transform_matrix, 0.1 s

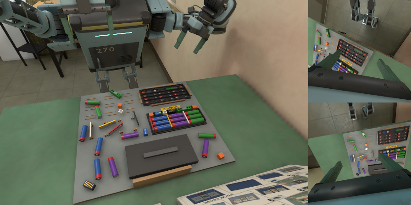R 422 -94 323, 0 0 -100, 0 100 0, 110. L 355 298 197, -5 -40 -92, -9 91 -39, 110. Base. Camera 970 -78 546, -66 24 -71, 32 95 3
right matrix: -1.000 0.002 0.000 0.422 0.002 1.000 -0.001 -0.094 0.000 -0.001 -1.000 0.323; gripper: 0.110
left matrix: -0.994 -0.093 -0.055 0.355 -0.063 0.915 -0.399 0.298 0.087 -0.393 -0.915 0.197; gripper: 0.110
base: 0.000 0.000 0.000

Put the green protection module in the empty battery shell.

right matrix: -1.000 0.002 0.000 0.422 0.002 1.000 0.000 -0.094 0.000 0.000 -1.000 0.323
left matrix: -0.997 0.002 -0.076 0.352 0.029 0.936 -0.352 0.270 0.070 -0.353 -0.933 0.196
